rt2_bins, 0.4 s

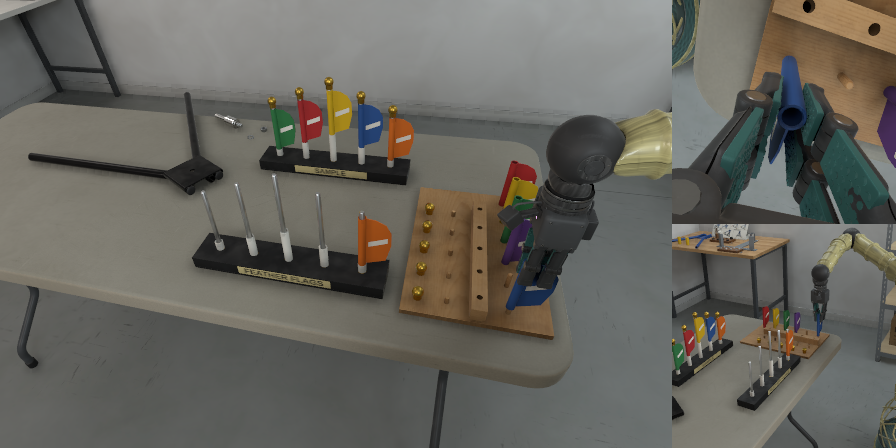R 506 -346 868, 0 0 -100, 76 -65 0, 15. Camera 235 129 1394, 68 -31 -66, -45 -89 -5

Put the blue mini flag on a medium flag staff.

0 134 133 195 128 128 128 255
